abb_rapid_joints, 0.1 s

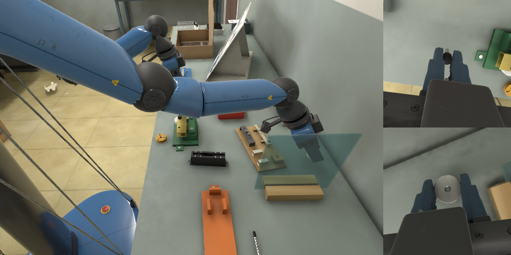R joints 7 44 40 -19 -53 34, 768 -358 55, 47 -32 -82, -56 -83 0, 36. L joints -16 11 107 1 -101 -5, 531 77 107, 28 -11 -95, -38 -93 -1, 12. Torso joints 707. Base. Camera 281 -652 538, 28 72 -64, 92 -39 -4
T_ROB_R: MoveAbsJ [7.0,43.5,39.7,-18.7,-53.2,33.9], vmax, fine, tool0;
T_ROB_R: g_MoveTo 35.9;
T_ROB_L: MoveAbsJ [-16.4,11.5,106.7,1.5,-101.0,-5.4], vmax, fine, tool0;
T_ROB_L: g_MoveTo 12.4;
Set_torso [706.9];
Set_base [0.0,0.0,0.0];

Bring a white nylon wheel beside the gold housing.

T_ROB_R: MoveAbsJ [7.0,44.1,37.7,-19.1,-51.8,34.5], vmax, fine, tool0;
T_ROB_R: g_MoveTo 0.3;
T_ROB_L: MoveAbsJ [-16.4,10.1,103.9,1.4,-96.6,-5.6], vmax, fine, tool0;
T_ROB_L: g_MoveTo 0.0;
Set_torso [731.3];
Set_base [-0.1,-0.1,0.0];
